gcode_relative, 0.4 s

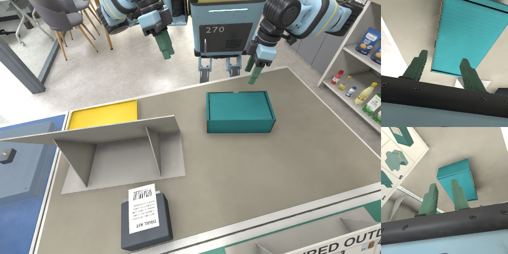R 541 -219 280, 21 26 -94, -97 20 -16, 26. L 528 59 180, -1 -21 -98, 100 0 -1, 61. Base. Camera 1085 -101 587, -61 -8 -78, -5 100 -7

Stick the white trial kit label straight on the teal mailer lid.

M100 (base) 34.2 -34.7 1.1
